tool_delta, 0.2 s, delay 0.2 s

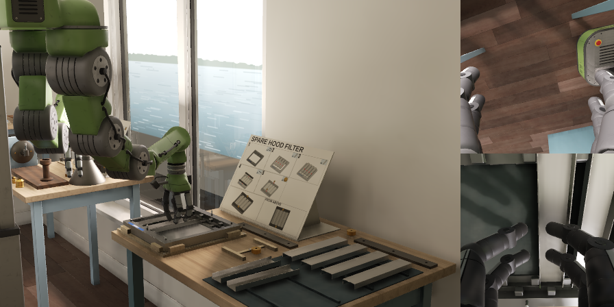R -173 579 1816, 0 100 0, -60 0 80, 20, tips 18 -18 146, 18 18 146, -18 18 146, -18 -17 146. L -571 478 2073, 0 100 0, 31 0 -95, 126, tips 18 74 147, 18 -74 147, -18 -74 147, -18 74 147. Base. Camera 626, 0 20 98, 100 0 0

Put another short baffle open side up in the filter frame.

R506424492500500501501t500500500i500501500m500501500r500499500 L500500500 B500500500
